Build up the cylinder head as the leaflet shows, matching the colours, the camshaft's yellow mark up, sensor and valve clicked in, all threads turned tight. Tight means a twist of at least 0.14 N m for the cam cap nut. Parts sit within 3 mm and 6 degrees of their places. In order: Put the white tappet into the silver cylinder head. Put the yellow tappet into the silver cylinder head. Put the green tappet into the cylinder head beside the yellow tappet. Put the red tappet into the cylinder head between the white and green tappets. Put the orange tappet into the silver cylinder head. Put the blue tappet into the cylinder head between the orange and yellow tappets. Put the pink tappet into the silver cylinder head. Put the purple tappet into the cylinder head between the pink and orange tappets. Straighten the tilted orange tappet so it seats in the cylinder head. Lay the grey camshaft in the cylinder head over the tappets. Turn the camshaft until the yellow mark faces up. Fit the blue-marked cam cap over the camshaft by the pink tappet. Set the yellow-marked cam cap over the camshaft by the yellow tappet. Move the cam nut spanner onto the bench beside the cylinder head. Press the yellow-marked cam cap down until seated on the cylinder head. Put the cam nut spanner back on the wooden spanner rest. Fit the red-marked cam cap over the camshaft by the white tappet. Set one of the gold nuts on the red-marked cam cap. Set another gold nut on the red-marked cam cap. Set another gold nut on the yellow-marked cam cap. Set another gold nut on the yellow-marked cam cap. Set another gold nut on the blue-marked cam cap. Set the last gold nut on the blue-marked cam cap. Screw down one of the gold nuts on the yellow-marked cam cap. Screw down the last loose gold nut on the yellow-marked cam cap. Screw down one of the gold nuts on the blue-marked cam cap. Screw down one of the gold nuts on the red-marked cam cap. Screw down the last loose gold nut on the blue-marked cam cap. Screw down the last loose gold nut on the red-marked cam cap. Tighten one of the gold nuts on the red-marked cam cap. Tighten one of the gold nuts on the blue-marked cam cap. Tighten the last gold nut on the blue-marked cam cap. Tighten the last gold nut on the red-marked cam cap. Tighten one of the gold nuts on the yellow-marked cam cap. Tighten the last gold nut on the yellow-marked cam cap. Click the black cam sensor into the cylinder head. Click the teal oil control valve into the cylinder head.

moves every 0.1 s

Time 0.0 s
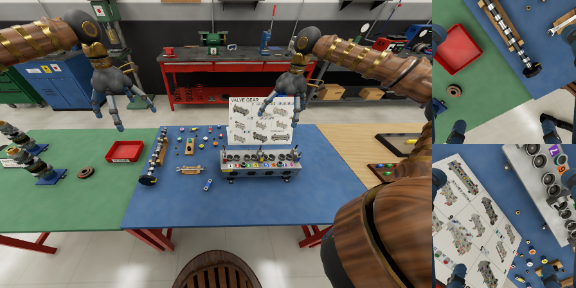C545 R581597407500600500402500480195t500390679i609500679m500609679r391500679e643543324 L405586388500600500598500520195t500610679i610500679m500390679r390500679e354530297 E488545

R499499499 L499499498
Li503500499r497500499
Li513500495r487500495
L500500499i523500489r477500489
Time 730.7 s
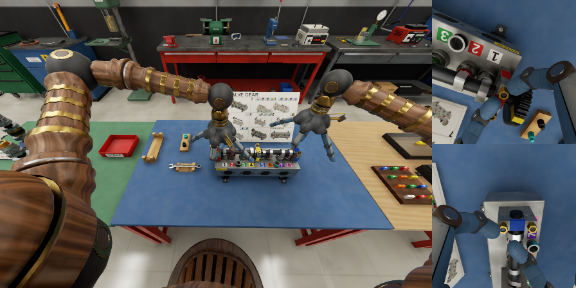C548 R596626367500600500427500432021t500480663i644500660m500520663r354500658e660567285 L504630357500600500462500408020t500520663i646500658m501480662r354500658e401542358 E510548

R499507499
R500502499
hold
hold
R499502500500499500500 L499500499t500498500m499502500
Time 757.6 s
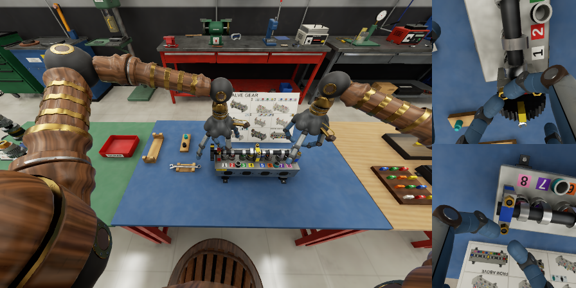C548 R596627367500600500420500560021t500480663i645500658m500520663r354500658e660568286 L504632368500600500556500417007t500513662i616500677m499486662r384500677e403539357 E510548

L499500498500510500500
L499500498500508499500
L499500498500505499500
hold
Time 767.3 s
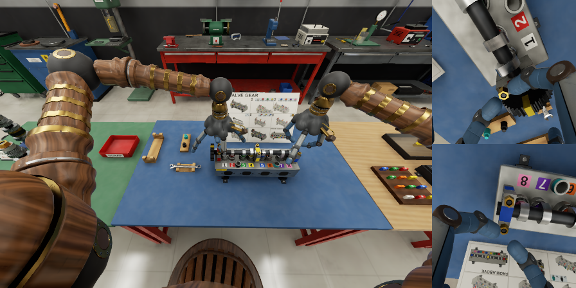C548 R596627367500600500420500560021t500480663i645500658m500520663r354500658e660568286 L504632368500600499525499403021t500521663i629500671m498480663r371500670e402542358 E510548

Li513500490r486500489
Li511500491r490500492
Li509500493r494500495
Lt500500501r496500497
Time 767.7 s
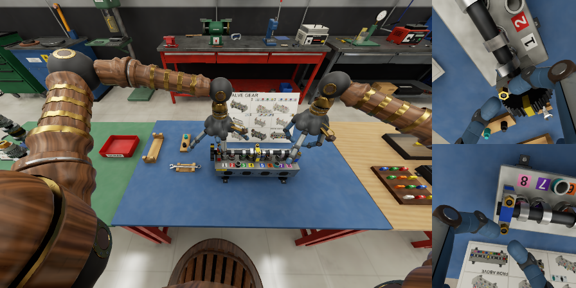C548 R596627367500600500420500560021t500480663i645500658m500520663r354500658e660568286 L504632368500600499525499403022t500522663i643500660m499480663r356500659e402542358 E510548

Li503500498
Lt500499500
Lt500499500
L499499499i501500499
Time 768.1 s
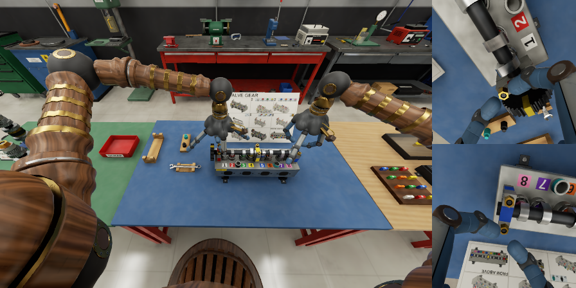C548 R596627367500600500420500560021t500480663i645500658m500520663r354500658e660568286 L504632368500600499525499403021t500521663i644500659m499480663r354500658e402542358 E510548

L499498499
L499496499
L499491499
L499486499500502500500e501492498
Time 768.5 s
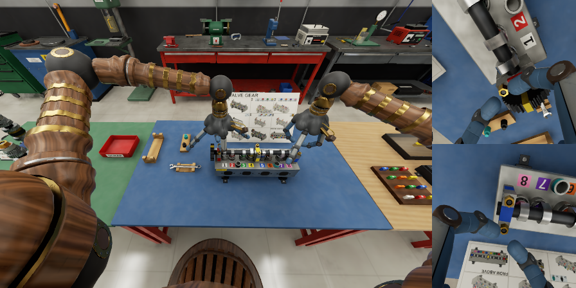C548 R596627367500600500420500560021t500480663i645500658m500520663r354500658e660568286 L504629368500600500525500403021t500521663i644500659m499480663r354500658e402541357 E510548

L498482497500510500500
L498481494500519500500
L499483488500527500500
L500487484500533500500e498500500
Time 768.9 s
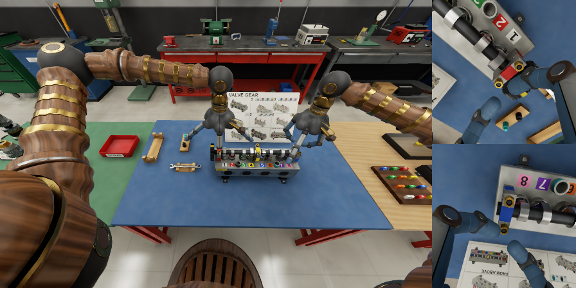C548 R596626367500600500420500560021t500480663i645500658m500520663r354500658e660568286 L504621365500600500492500400021t500521663i644500659m499480663r354500658e401538356 E510548

L500495481500535500500e499503501
L500503480500533500500
L500510484500529500500
L499513489500523500500
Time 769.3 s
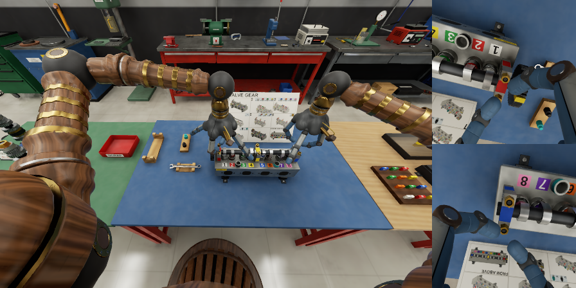C548 R596626367500600500420500560021t500480663i645500658m500520663r354500658e660568286 L504623358500600500447500415021t500521663i644500659m500480663r354500658e400541357 E510548

L498513493500515500500
L498512496500508500500
L499507498500503500500
hold
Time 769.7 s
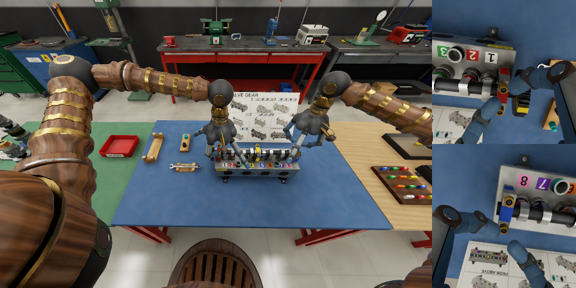C548 R596626367500600500420500560021t500480663i645500658m500520663r354500658e660568286 L504628357500600500438500422021t500521663i644500659m500480663r354500658e400545358 E510548

hold
hold
L499502500e502501501
L499505500e502501501
L499507500
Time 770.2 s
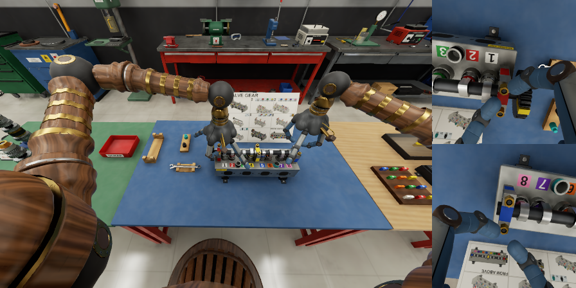C548 R596627367500600500420500560021t500480663i645500658m500520663r354500658e660568286 L504629357500600500438500422021t500521663i644500659m500480663r354500658e401545358 E510548

L499507499
L499504499
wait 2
Lt500497500m500503500
L499500499t500495500m500505500
